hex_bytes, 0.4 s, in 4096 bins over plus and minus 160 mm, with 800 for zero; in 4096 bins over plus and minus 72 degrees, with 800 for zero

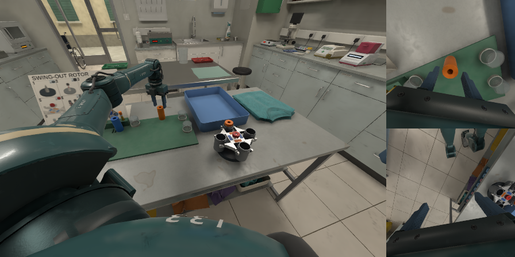R 351 159 86, 0 100 0, -82 0 57, 110. L -192 384 650, 0 100 -1, 93 0 -38, 53. Base. Head 35 41. Camera 492, 0 66 76, 100 0 0

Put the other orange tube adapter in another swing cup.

80080080080080080000080980488480480E7FF84B800800800800800
